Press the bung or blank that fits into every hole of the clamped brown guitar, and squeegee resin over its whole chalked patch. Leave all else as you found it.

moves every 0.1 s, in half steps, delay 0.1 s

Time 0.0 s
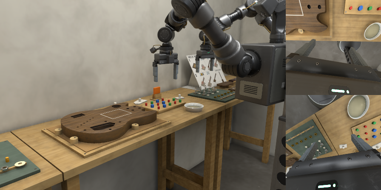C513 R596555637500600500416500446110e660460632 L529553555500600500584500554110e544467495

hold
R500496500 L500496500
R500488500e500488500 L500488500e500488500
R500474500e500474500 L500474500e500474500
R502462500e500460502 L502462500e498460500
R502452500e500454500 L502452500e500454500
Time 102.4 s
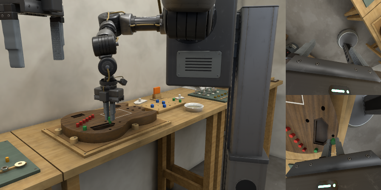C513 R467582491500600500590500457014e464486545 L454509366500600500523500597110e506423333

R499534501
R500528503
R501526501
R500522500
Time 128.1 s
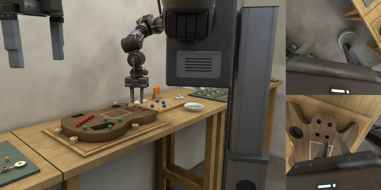C513 R493582554500600500596500471036e507486607 L454509366500600500523500597110e507423333

R548500609500484500500
R548502609500484500500e645498543
R548502609503484500500
R547510608503484500500
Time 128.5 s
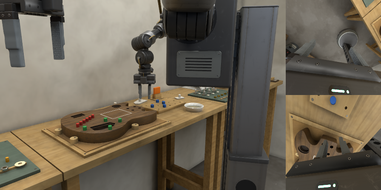C513 R504582579500600499599500483036e537486619 L454509366500600500523500597110e507423333

R547518605500484500500
R540530590500484500500
R530538570500484500500
R516542539503486500500
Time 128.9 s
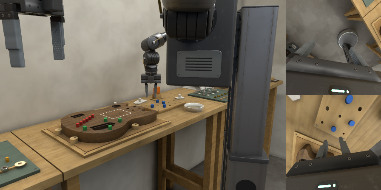C513 R512586598500600499600500493036e560488621 L455509366500600500523500597110e506423333

R507536517503490500500
R501522504
R500508500500498500500
hold
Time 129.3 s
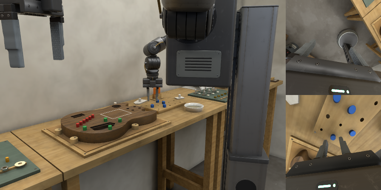C513 R514592602500600500600500499036e562490621 L454509366500600500523500597110e506423333

hold
R500500500
R497508500
R497520500
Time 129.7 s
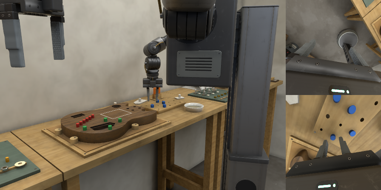C513 R514592602500600500600500499036e562490621 L454509366500600500523500597110e506423333

R499530499
R500536500
R500532500
R500524500
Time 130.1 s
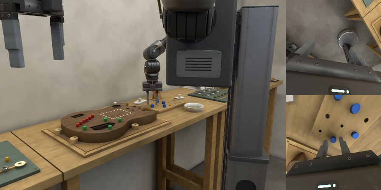C513 R514598602500600500600500499036e559491621 L454509366500600500523500597110e506423333

R499514499
R500506500
hold
hold
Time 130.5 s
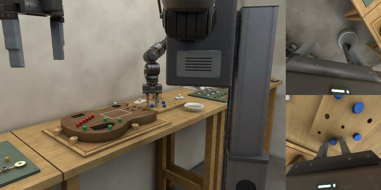C513 R514601602500600500600500499036e557492621 L454509366500600500523500597110e506423333

R500500500500500500473
hold
hold
hold
hold
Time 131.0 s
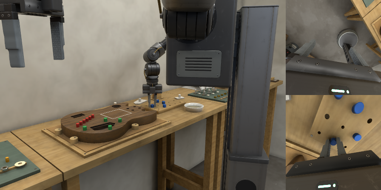C513 R514601602500600500600500499019e557492621 L454509366500600500523500597110e506423333

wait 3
R500484500
R500464500
R499442499
R494430490
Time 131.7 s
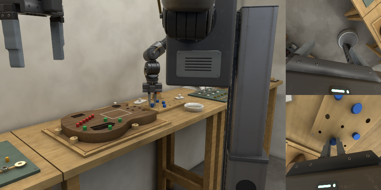C513 R514598602500600500600500499018e559492621 L454509366500600500523500597110e506423333

R478424472
R459428451
R439444431
R430466421
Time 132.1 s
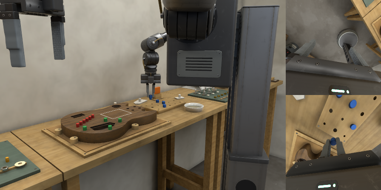C513 R510584597499600500600501499018e559489621 L455509366500600500523500597110e506423333

R425484415
R428494412e367488476 Le501500501
R428498412
R430498418
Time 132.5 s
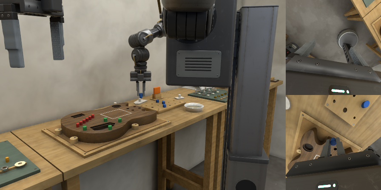C513 R496579581500600500600500499018e536486619 L454509366500600500523500597110e506422333

R438500427
R450502440500500500500
R464504460
R480508475
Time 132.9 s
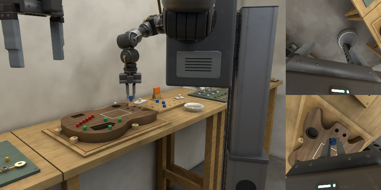C513 R483579566500600500600500499018e515486611 L454509366500600500523500597110e507422333

R491506490
hold
hold
R500500500
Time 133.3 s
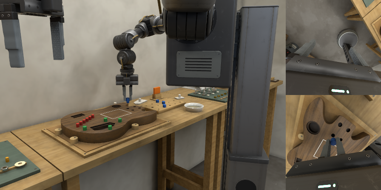C513 R481580563500600500600500499018e510486609 L454509366500600500523500597110e507422333

hold
R500510500
R500528500
R500538500
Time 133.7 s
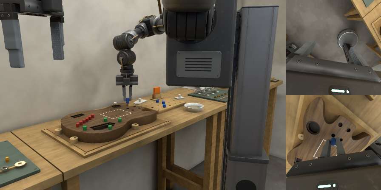C513 R480581563500600500600500499018e510487609 L454509366500600500523500597110e507422333

R500538500
R499530501
R500526500e496508498
R500522500e496506498
